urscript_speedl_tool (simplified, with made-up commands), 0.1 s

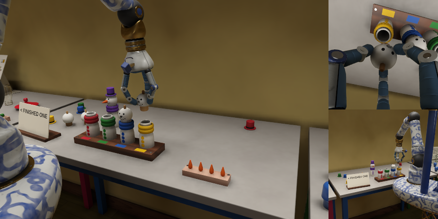R -73 216 767, 8 100 0, -70 5 71, 39, tips 0 -27 146, 24 14 146, -24 14 146. Base. Camera 392, -1 31 95, 100 4 0

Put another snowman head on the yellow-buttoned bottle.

speedl(in_tool([0.025, -0.015, 0.076, -0.01, 0.00, -0.28]), a=5)
rq_move(211)
set_thumb([0.000, 0.000, 0.000])
set_index([0.000, 0.000, 0.000])
set_middle([0.000, 0.000, 0.000])
set_base([0.000, 0.000, 0.00])
